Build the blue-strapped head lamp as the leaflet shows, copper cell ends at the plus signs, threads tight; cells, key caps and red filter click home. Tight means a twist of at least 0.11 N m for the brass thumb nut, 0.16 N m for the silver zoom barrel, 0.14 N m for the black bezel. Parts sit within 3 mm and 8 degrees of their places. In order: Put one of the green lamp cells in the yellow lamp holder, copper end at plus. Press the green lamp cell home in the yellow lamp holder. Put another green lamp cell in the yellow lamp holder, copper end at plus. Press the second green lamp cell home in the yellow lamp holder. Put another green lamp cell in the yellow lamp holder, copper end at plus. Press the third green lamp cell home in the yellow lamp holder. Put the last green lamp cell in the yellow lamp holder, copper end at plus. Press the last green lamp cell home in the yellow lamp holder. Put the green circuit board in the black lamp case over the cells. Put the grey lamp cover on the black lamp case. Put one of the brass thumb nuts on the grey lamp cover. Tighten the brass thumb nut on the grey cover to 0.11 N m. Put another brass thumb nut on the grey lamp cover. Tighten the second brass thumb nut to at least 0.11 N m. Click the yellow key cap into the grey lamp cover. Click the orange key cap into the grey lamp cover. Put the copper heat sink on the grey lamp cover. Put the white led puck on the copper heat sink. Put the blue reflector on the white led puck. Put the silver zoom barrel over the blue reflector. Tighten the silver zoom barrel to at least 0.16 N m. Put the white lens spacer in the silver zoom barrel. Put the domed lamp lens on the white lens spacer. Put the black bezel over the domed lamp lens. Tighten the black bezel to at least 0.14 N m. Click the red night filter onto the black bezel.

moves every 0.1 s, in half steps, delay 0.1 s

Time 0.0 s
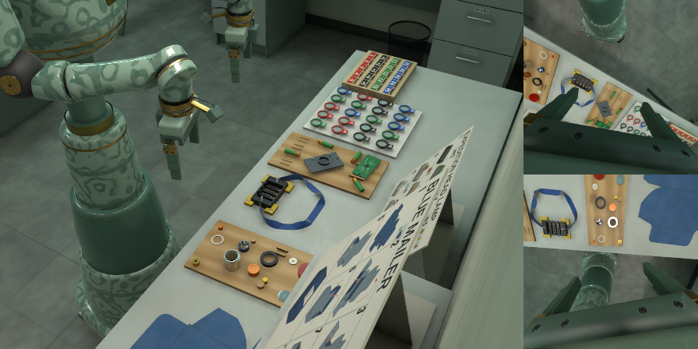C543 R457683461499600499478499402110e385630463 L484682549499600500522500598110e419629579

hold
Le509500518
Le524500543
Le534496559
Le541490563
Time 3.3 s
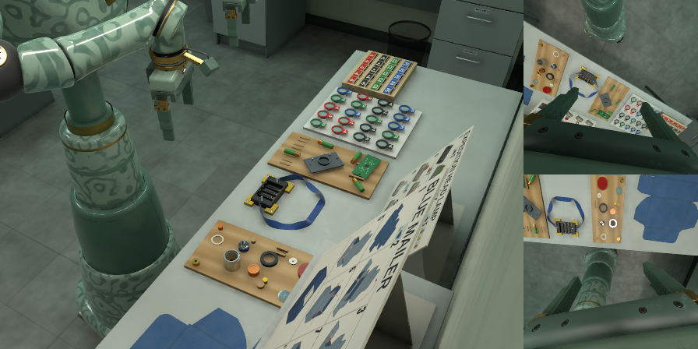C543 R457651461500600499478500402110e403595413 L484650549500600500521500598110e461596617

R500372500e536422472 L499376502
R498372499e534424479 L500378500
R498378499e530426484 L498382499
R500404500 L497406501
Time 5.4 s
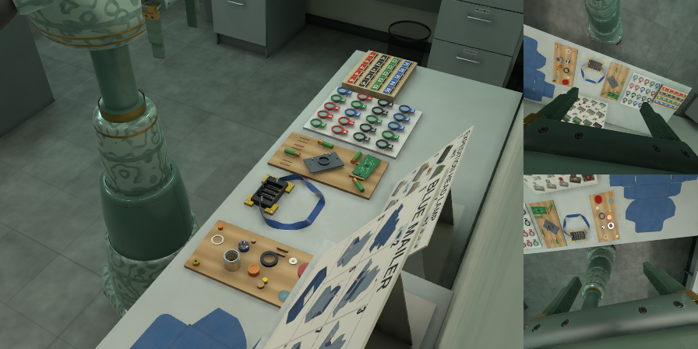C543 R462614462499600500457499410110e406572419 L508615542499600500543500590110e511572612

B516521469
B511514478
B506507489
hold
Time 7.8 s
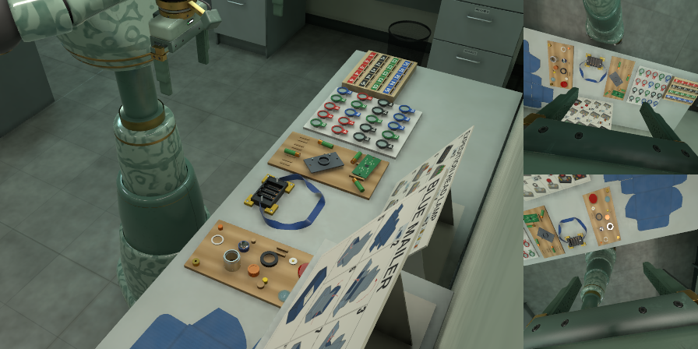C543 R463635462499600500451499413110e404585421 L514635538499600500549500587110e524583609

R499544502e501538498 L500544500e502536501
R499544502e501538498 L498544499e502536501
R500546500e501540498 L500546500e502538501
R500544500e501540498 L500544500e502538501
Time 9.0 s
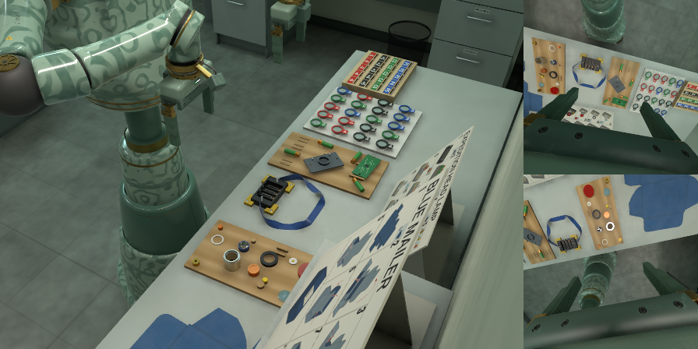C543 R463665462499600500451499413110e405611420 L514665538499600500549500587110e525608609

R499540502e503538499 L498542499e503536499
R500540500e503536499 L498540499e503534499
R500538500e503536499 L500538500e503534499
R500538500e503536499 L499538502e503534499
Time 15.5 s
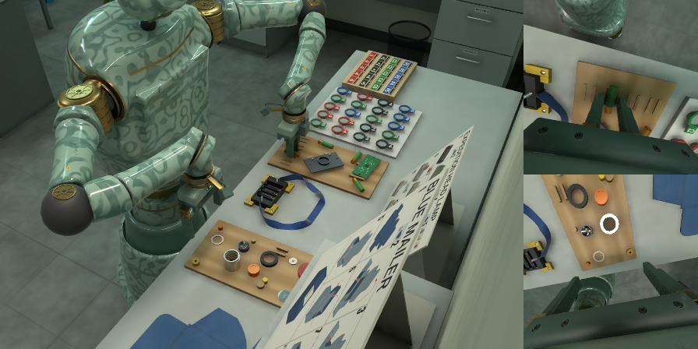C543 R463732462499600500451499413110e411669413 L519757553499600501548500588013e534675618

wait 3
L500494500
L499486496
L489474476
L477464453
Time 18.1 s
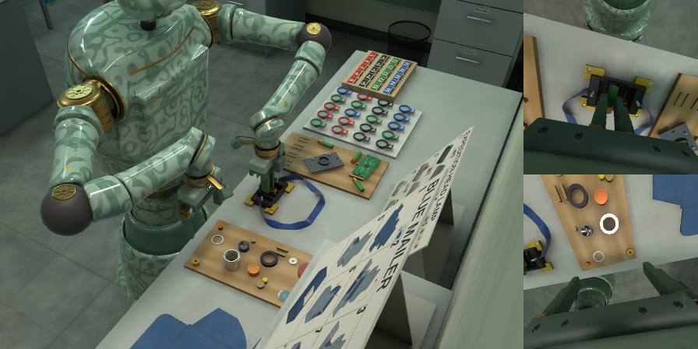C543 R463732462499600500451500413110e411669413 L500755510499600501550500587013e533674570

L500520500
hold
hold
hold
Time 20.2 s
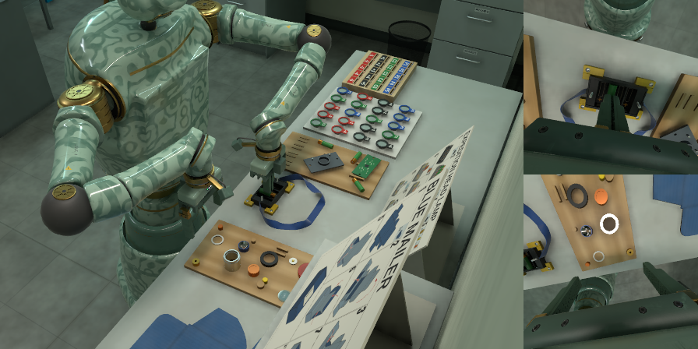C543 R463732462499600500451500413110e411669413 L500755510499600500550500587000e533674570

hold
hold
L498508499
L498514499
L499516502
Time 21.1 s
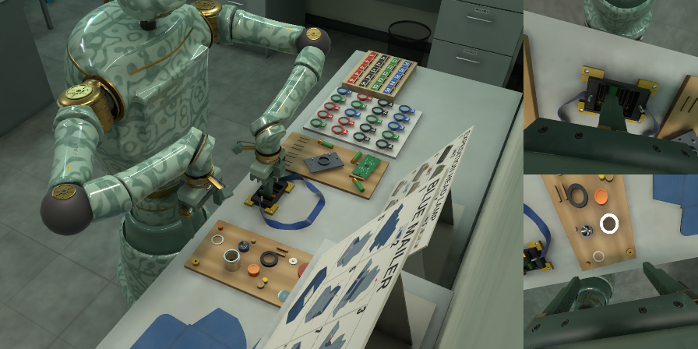C543 R463732462499600500451500413110e411669413 L500757510499600500550501587000e533676570

L499490502
L503472505
L521460526
L542460553500502500500
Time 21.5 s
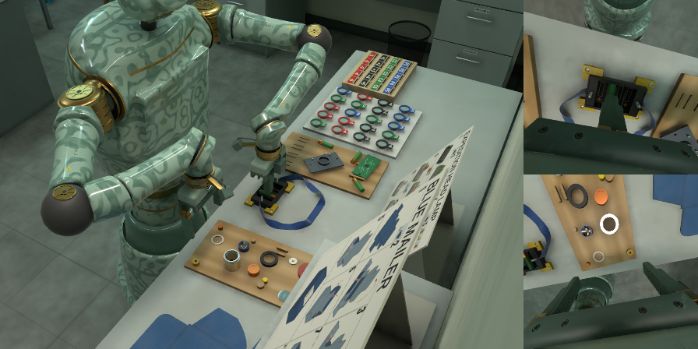C543 R463732462499600500451500413110e411669413 L502752512499600500550500587000e534672573

L562470576500504500500
L574480591502504501526
L581488597502504501500
L581492597501506498500
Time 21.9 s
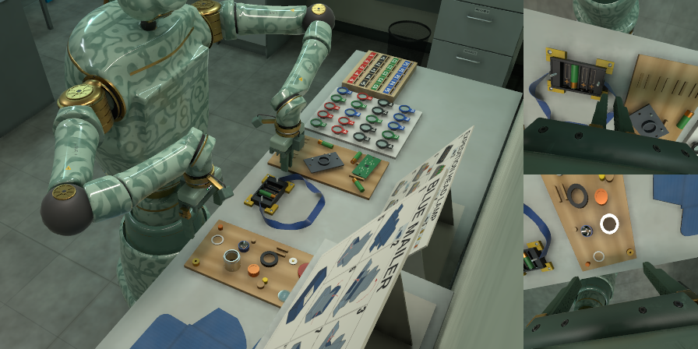C543 R463732462499600500451500413110e411669413 L518747531498600500552501585026e537669597

L582496599501506498500
L583502597502504501500
L581508597502504501500
L574514591
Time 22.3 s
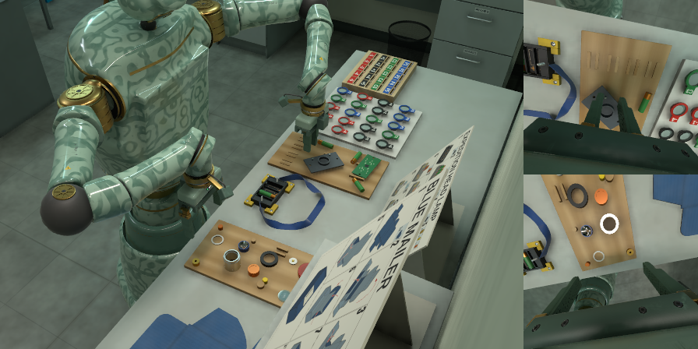C543 R463732462499600500451500413110e411669413 L535748552498600500556501583026e533670621

L556520568503502499500
L537522543
L517514520501502498500
hold
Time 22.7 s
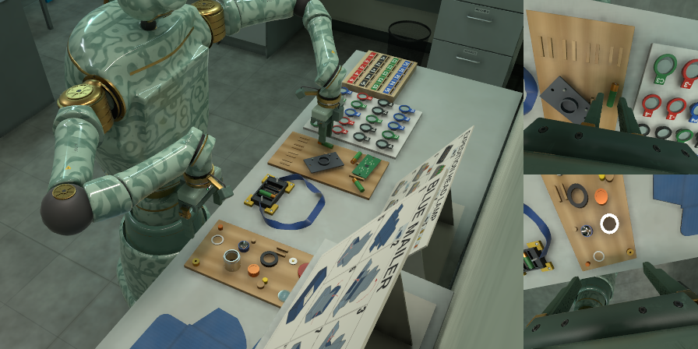C543 R463732462499600500451500413110e411669413 L544752563499600500557501582026e529673629

L500498500
hold
hold
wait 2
L500514500
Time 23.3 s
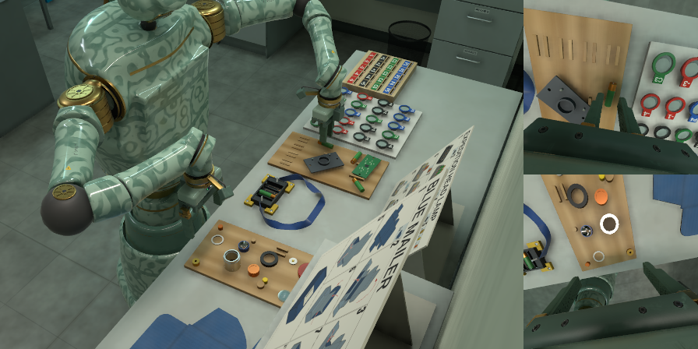C543 R463732462499600500451499413110e411669413 L544752563499600500557500582026e529673629

L500528500500502500500
L498528499
L500518500
L500508500
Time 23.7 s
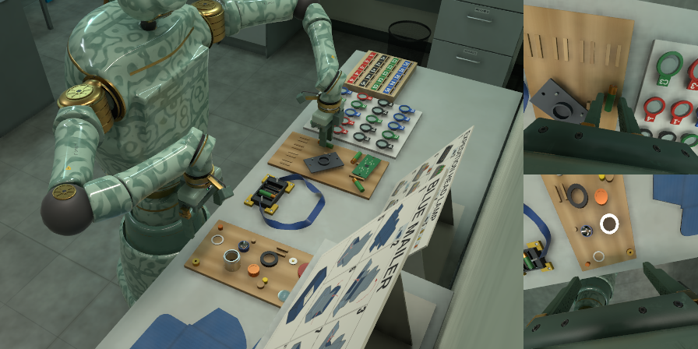C543 R463732462499600500451499413110e411669413 L544757562499600500558500582026e530675628

hold
hold
L500498500500500500480
hold
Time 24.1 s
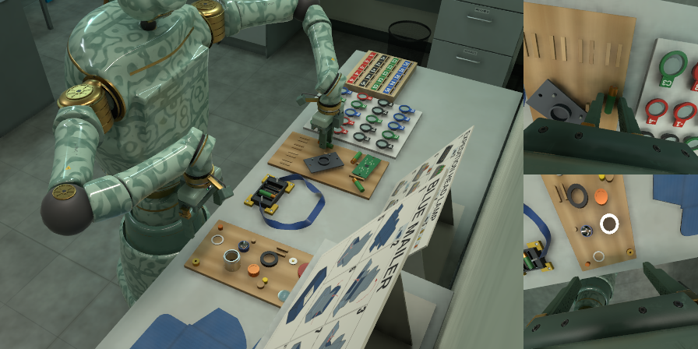C543 R463732462499600500451499413110e411669413 L544757562499600500558500582025e530675628

hold
hold
L497500501
hold
hold
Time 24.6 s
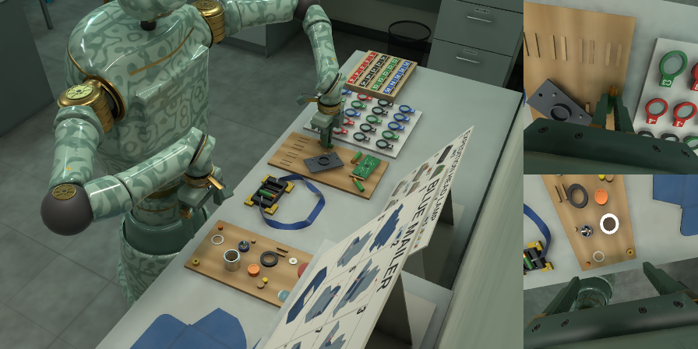C543 R463732462499600500451499413110e411669413 L544757562499600500558500582013e530675628

hold
L500494500
L499484497500504500500
L487466488500524500500
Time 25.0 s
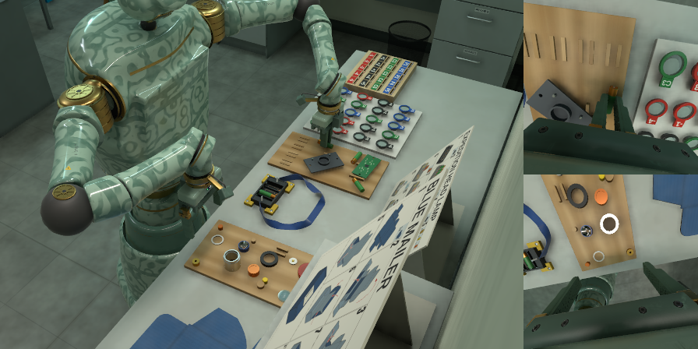C543 R463732462499600500451499413110e411669413 L544757562499600500558500581013e530675628

L475452473500550500500
L463454459500574500500
L454464448502594501500
L450474445502602501500
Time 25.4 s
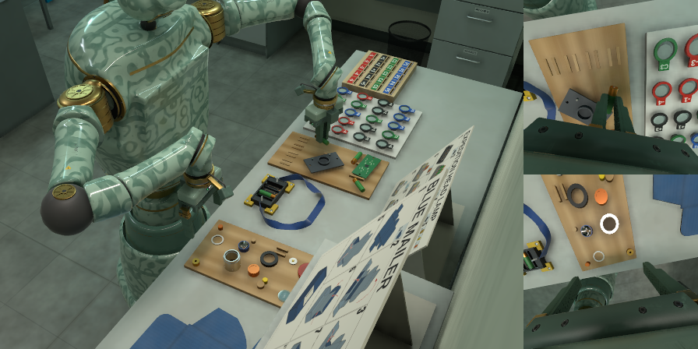C543 R463731462499600500451499413110e411669413 L538748555499600500587501549013e532672623

L450480445499602502500
L450484445499600502500
L448488444500602500500
L448492444498602499500
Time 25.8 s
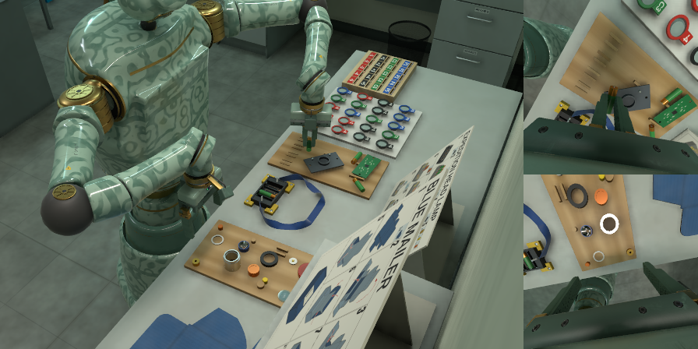C543 R463732462499600500451499413110e411669413 L527743543499600501596501472013e535673611

L450494445498600499500
L450498445500600500500
L450502445499602502500
L450504445499602502500
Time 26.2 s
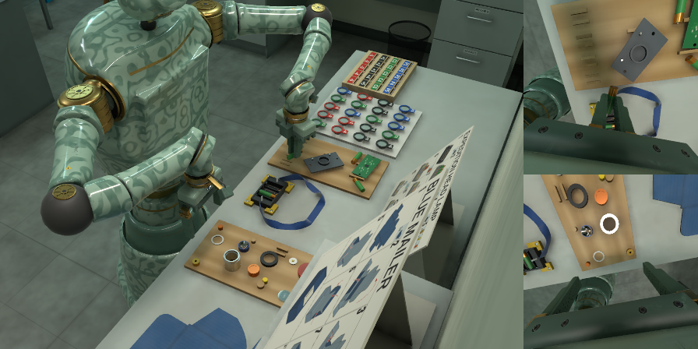C543 R463732462499600500451499413110e411669413 L516743531499600501549501413013e537677597

L450508445498602499500
L452518447498600499500
L457526451498592499500
L467532464498566499500
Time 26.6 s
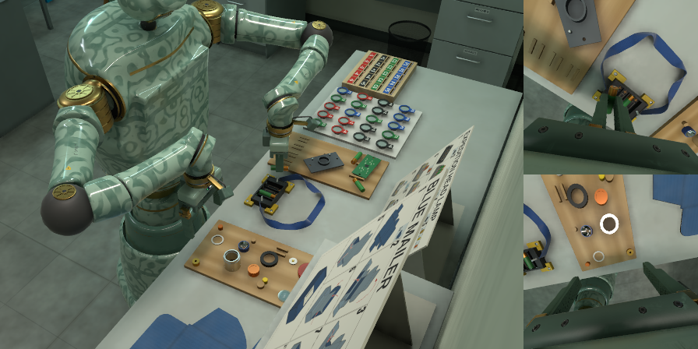C543 R463732462499600500451499413110e411669413 L506746519499600501475501403013e535684582

L479532479500540500500
L490520491500518500500
hold
L499500502
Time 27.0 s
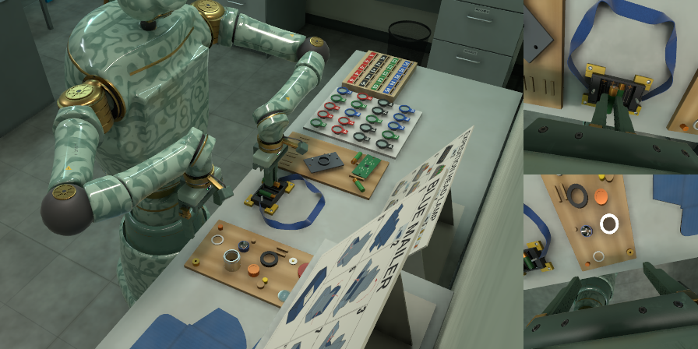C543 R463732462499600500451499413110e411669413 L502751514499600501450501413013e533688579

hold
hold
hold
hold
L500514500
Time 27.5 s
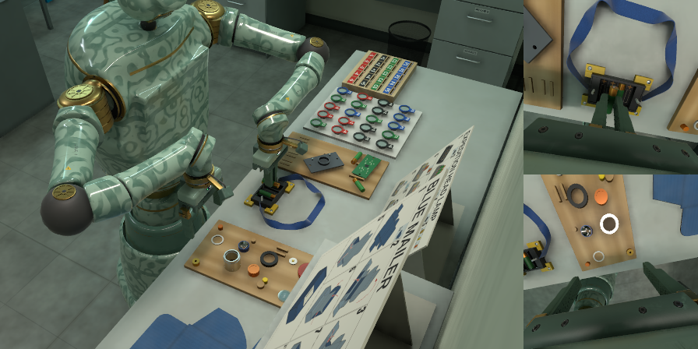C543 R463732462499600500451500413110e411669413 L502751514499600501450500413013e533688579

L500528500
L500526500
L500518500
L500508500498500499500
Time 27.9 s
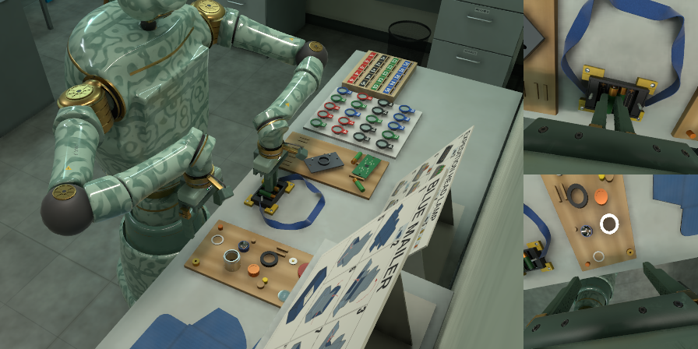C543 R463732462499600500451500413110e411669413 L502757514499600501450500413013e532692579

hold
hold
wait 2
L500500500500500500510
L500500500500500500507
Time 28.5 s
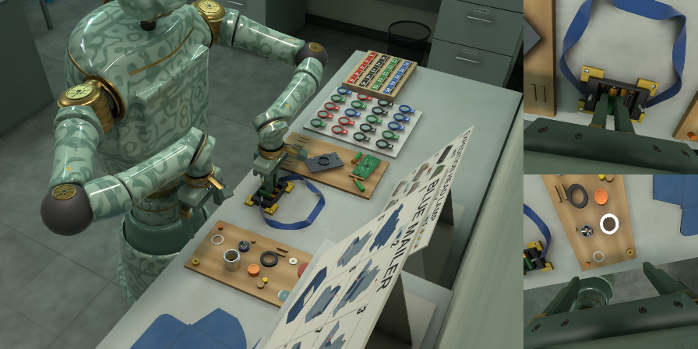C543 R463732462499600500451500413110e411669413 L502757514499600500450500413013e532693579

hold
hold
hold
hold
L497488501
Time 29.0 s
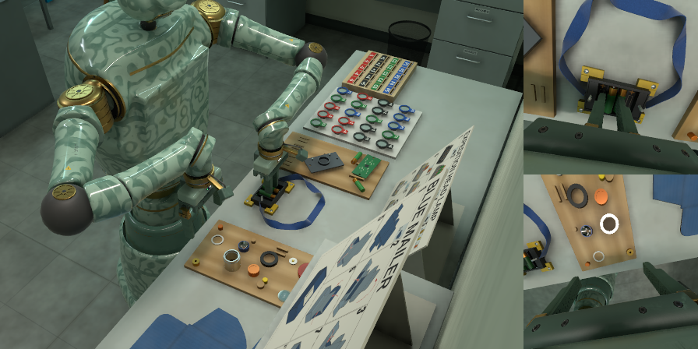C543 R463732462499600500451500413110e411669413 L502757514499600500450500413020e532693579

L497480501
L499486502
hold
hold
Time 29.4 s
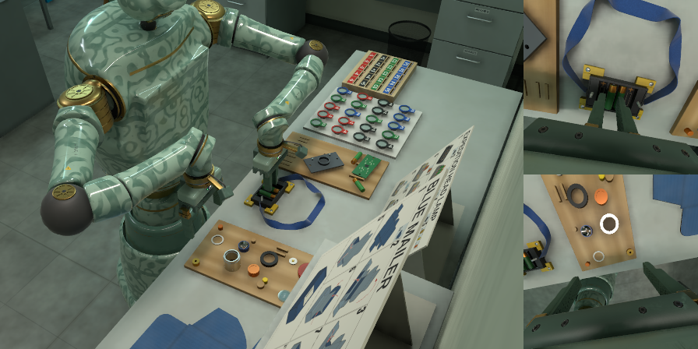C543 R463732462499600500451500413110e411669413 L502754514499600500450500413020e533691579

L500500500500500500480
hold
hold
hold
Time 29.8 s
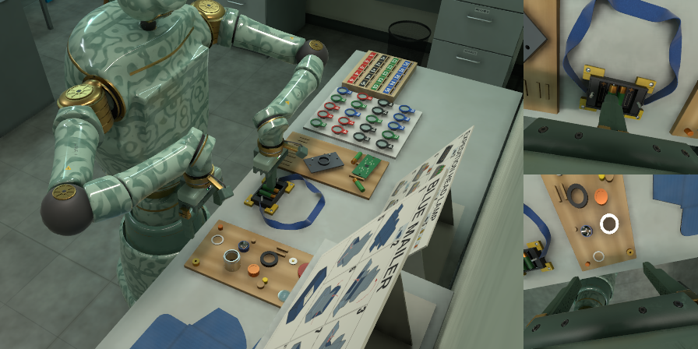C543 R463732462499600500451500413110e411669413 L502755514499600500450500413000e533691579

hold
L500506500
L500514500
L500518500
L500516500
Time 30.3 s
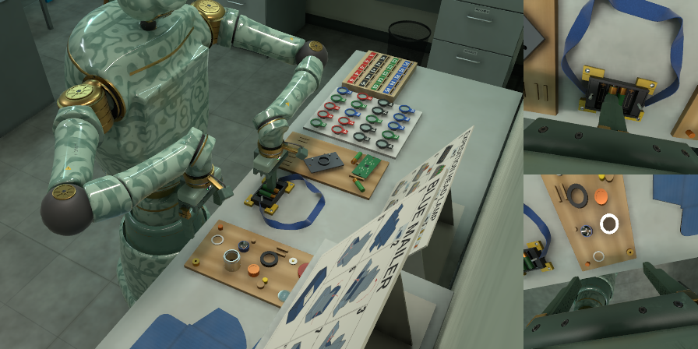C543 R463732462499600500451500413110e411669413 L502756514499600500450500413000e532692579

L500514500
hold
hold
L499504502
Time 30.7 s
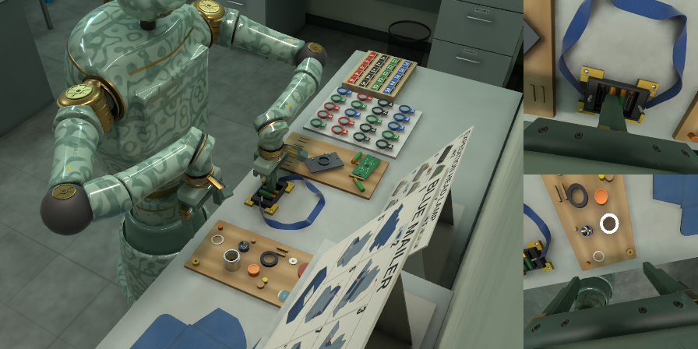C543 R463732462499600500451499413110e411669413 L502757514499600500450500413000e532693579

L499488502
L504470501500496500500
L527460500500470500500
L552464500500440500500
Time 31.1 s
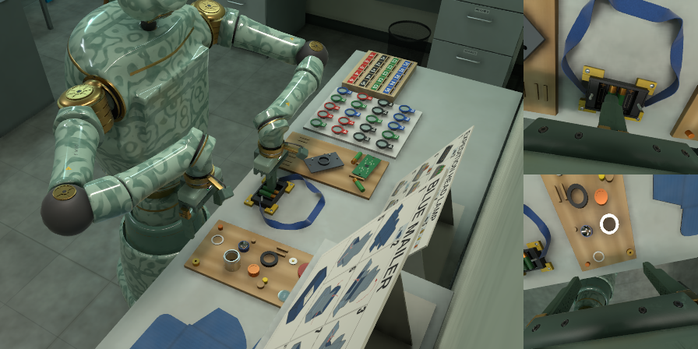C543 R463732462499600500451500413110e411669413 L504753514499600500454500411000e534688580

L573474500500416500500
L588480500500400500526
L594486502500394500500
L596490501500392500500
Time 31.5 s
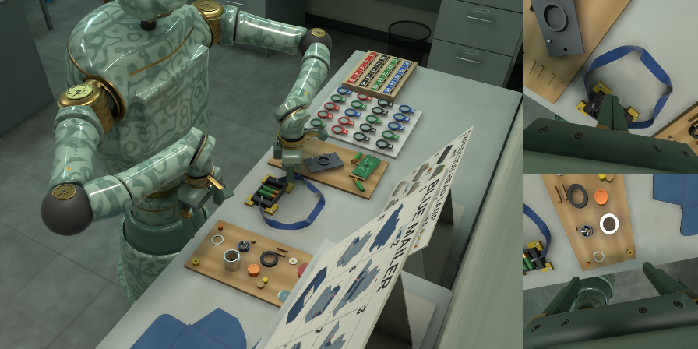C543 R463732462499600500451500413110e411669413 L521748514499600500519500402026e536681584

L592494500500394500500
L594496500500394500500
L592500500501394498500
L592502500501394498500
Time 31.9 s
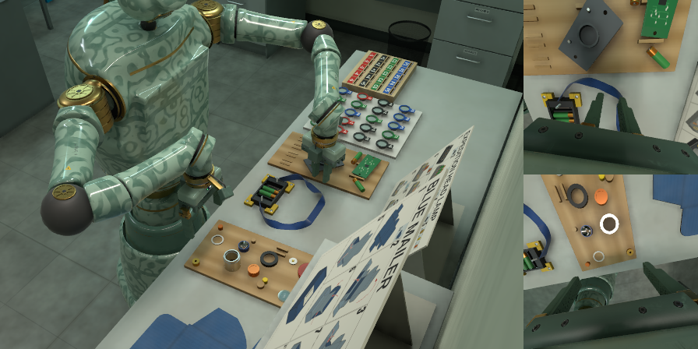C543 R463732462499600500451499413110e411669413 L542747514498600500585502447026e536678584

L590506499501396498500
L586512500501402498500
L567518500499424497500
L542522501499450497500
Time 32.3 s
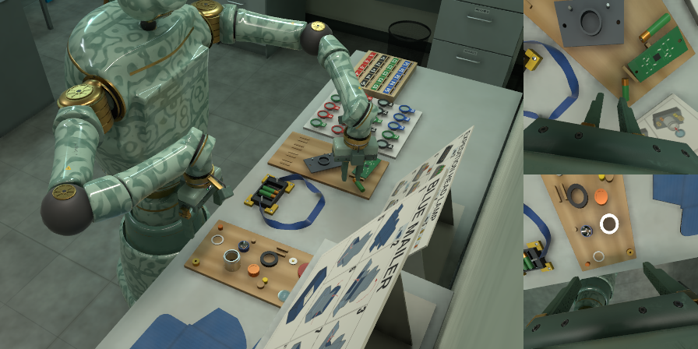C543 R463732462499600500451499413110e411669413 L561750514498600501598502521026e535678578

L519514500501476498500
hold
hold
hold
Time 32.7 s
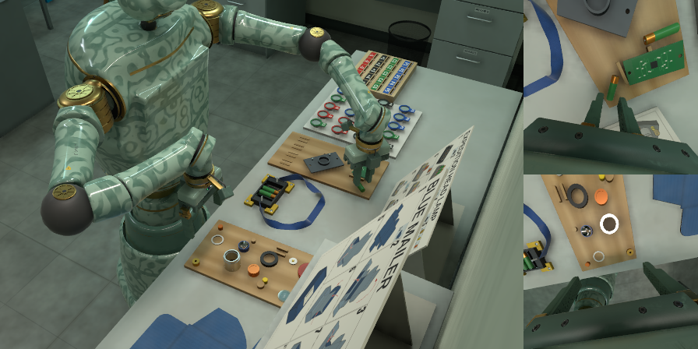C543 R463732462499600500451499413110e411669413 L565752514499600501593501537026e534680576

hold
hold
hold
L499514502
L501528503
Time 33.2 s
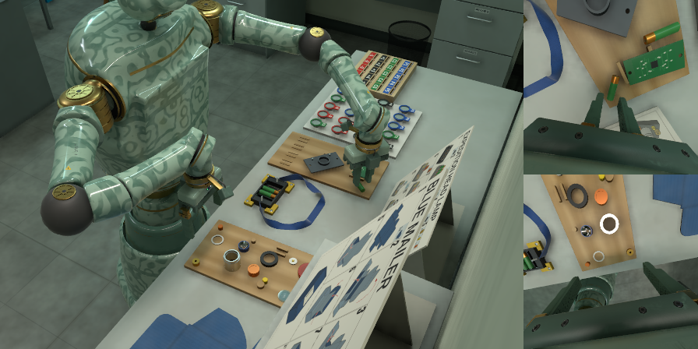C543 R463732462499600500451500413110e411669413 L565753514499600501593501536026e534680576

L500528500
L500518500
L498508499498500499500
hold
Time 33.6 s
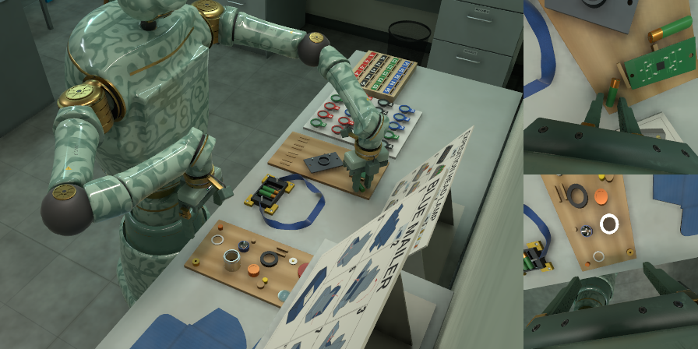C543 R463732462499600500451500413110e411669413 L565758514499600500593501536026e534683576

hold
hold
L499498502500500500480
hold
hold
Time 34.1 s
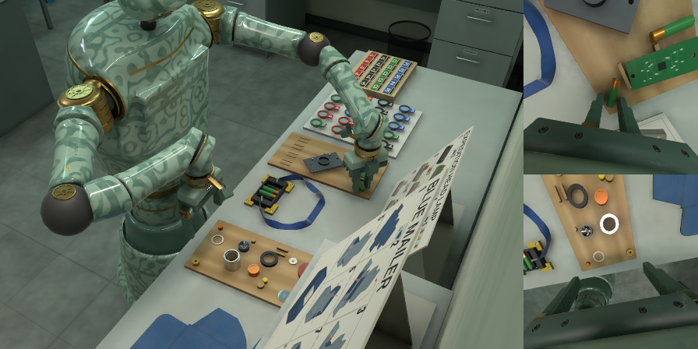C543 R463732462499600500451500413110e411669413 L565758514499600500593501536013e534683576

L500500500
hold
hold
hold
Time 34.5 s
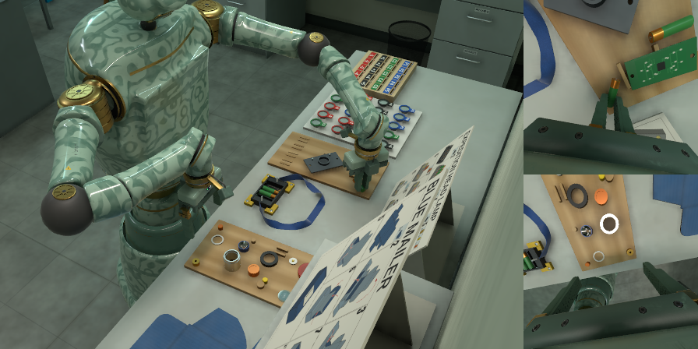C543 R463732462499600500451500413110e411669413 L565758514499600500593501536013e534683576

L498484499
L494470500500506500500
L469464499500530500500
L439464495500560500500e509476524
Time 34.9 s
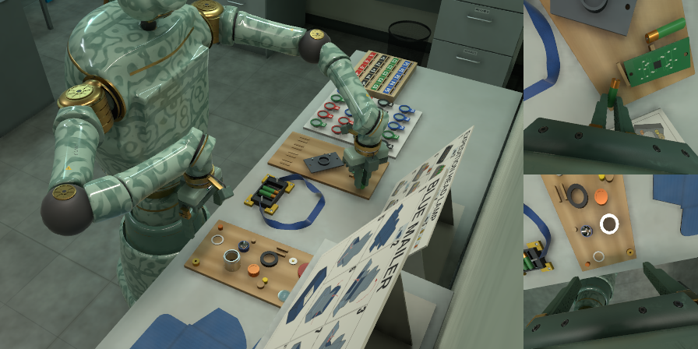C543 R463732462499600500451500413110e411669413 L562753514499600500596501527013e535680578

L414470494500586500500e507480523
L397478493502602501500
L392484491502608501500
L391490493501608503500
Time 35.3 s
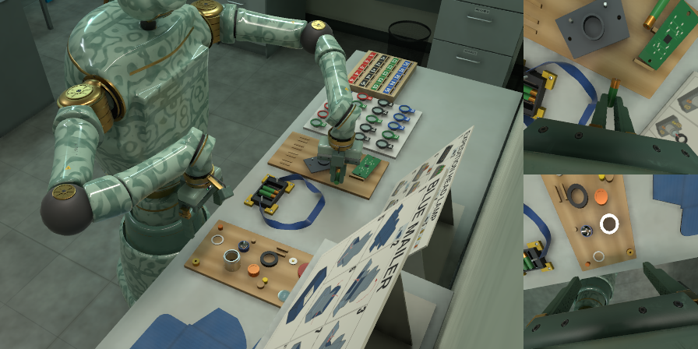C543 R463732462499600500451500413110e411669413 L542748512500600500590500456013e536678582

L391494493501610503500
L390496490500610500500
L390498490500610500500
L392500491502608501500
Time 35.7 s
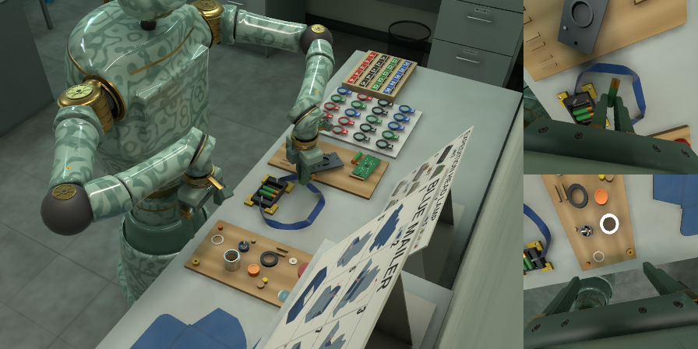C543 R463732462499600500451500413110e411669413 L518746510500600500528500404013e535681580

L392508491502606501500
L400512491499598502500
L426520495499574502500
L453524498500546500500
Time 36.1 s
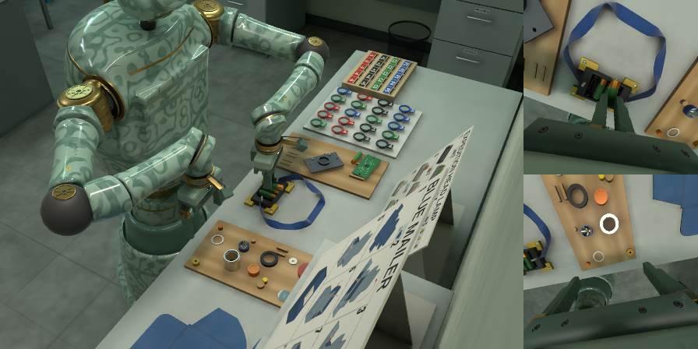C543 R463732462499600500451500413110e411669413 L498749508499600500458500409013e532687572

L477516499500522500500
hold
hold
hold
hold
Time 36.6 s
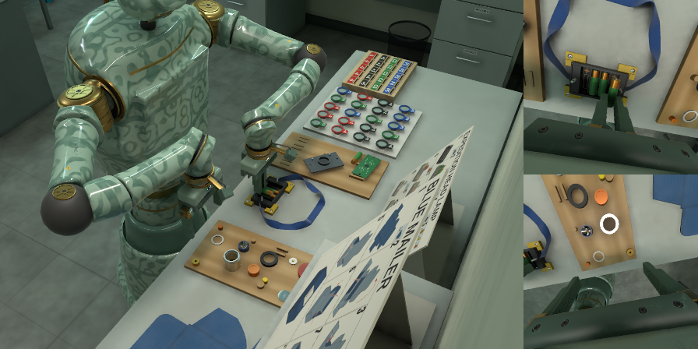C543 R463732462499600500451500413110e411669413 L495751508499600500450500414013e531689570

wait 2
L500512500
L501524498
L500524500
L500516500
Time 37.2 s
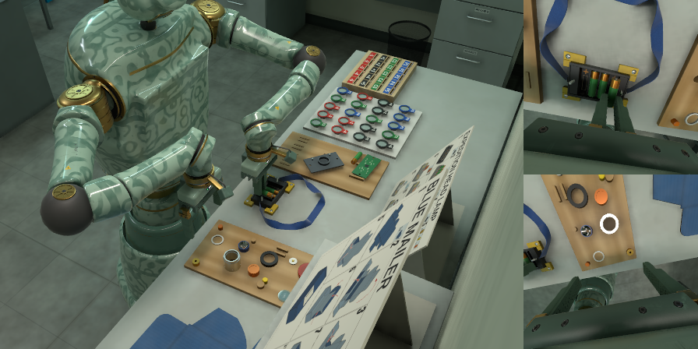C543 R463732462499600500451500413110e411669413 L495755508499600501450500413013e530692570

L500508500
hold
hold
hold
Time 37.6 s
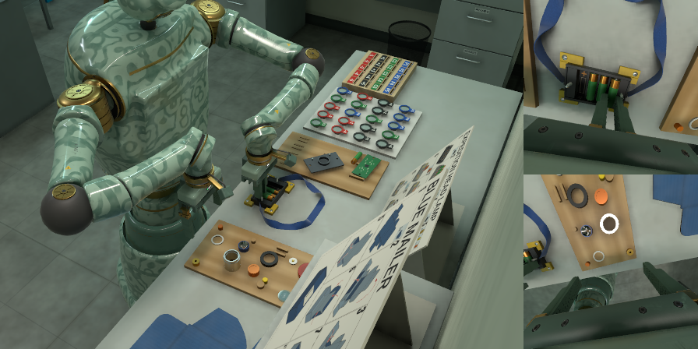C543 R463732462499600500451500413110e411669413 L495756508500600500450500413013e530692571

hold
L497502501500500500510
L497502501500500500507
L497500501501500503500
L500498500
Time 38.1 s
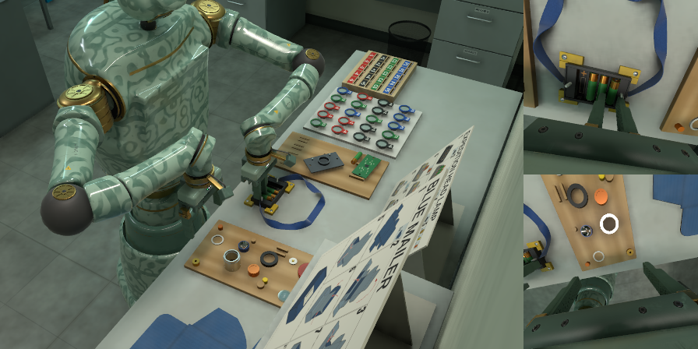C543 R463732462499600500451500413110e411669413 L495756508499600500450500413020e530692571

hold
hold
hold
L499492502
L499486502
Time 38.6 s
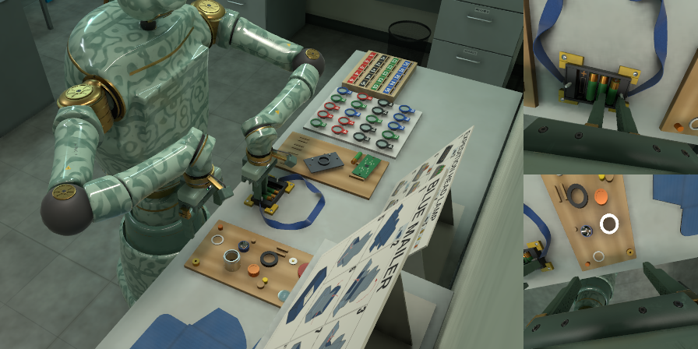C543 R463732462499600500451500413110e411669413 L495756508499600500450500413020e530692571

L498488499
hold
hold
L499500502500500500480
hold
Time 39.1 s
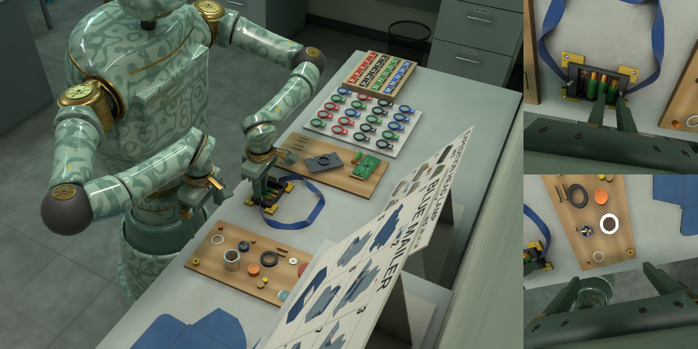C543 R463732462499600500451500413110e411669413 L495754508499600500450500413020e530691570

hold
hold
hold
hold
L502500501
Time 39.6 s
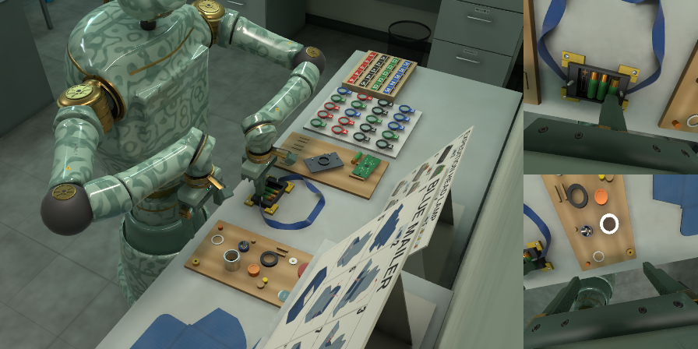C543 R463732462499600500451500413110e411669413 L495755508499600500450500413000e530691571

L509500497
L516500495
L514506496
L511512497
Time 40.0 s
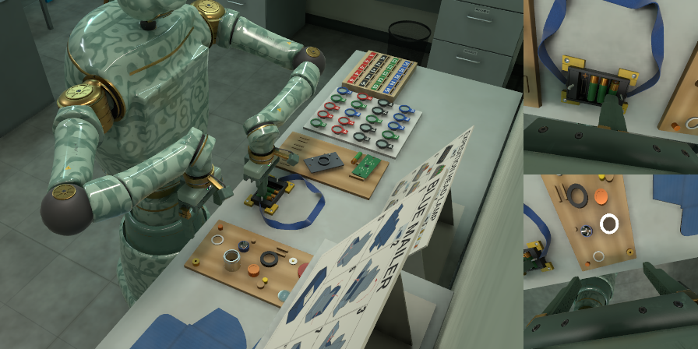C543 R463732462499600500451500413110e411669413 L497755507499600500450500413000e530692571

L507516498
L504518499
L502516501
hold
